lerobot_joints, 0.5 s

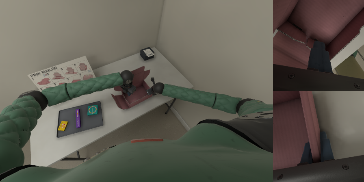R joints 18 51 -57 111 21 -54 44, 621 -251 24, 48 14 -87, 29 -96 0, 8. L joints 53 24 -88 106 56 -85 34, 576 -64 114, -3 -2 -100, -74 -67 4, 0. Torso joints 915. Base. Camera 129 -19 879, 51 -12 -85, -23 -97 0
{"right_j1.pos": 17.7, "right_j2.pos": 51.2, "right_j3.pos": -57.5, "right_j4.pos": 111.0, "right_j5.pos": 20.7, "right_j6.pos": -54.0, "right_j7.pos": 44.4, "right_grip.pos": 8, "left_j1.pos": 53.3, "left_j2.pos": 24.2, "left_j3.pos": -88.4, "left_j4.pos": 105.8, "left_j5.pos": 55.8, "left_j6.pos": -85.3, "left_j7.pos": 34.3, "left_grip.pos": 0, "t1.pos": 914.6, "forward.pos": 0.0, "left.pos": 0.0, "turn_left.pos": 0.0}

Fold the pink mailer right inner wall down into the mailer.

{"right_j1.pos": 17.7, "right_j2.pos": 51.1, "right_j3.pos": -57.5, "right_j4.pos": 110.8, "right_j5.pos": 20.8, "right_j6.pos": -53.8, "right_j7.pos": 44.3, "right_grip.pos": 1, "left_j1.pos": 50.4, "left_j2.pos": 20.6, "left_j3.pos": -84.5, "left_j4.pos": 103.4, "left_j5.pos": 52.9, "left_j6.pos": -88.9, "left_j7.pos": 53.8, "left_grip.pos": 0, "t1.pos": 914.6, "forward.pos": 0.0, "left.pos": 0.0, "turn_left.pos": 0.0}
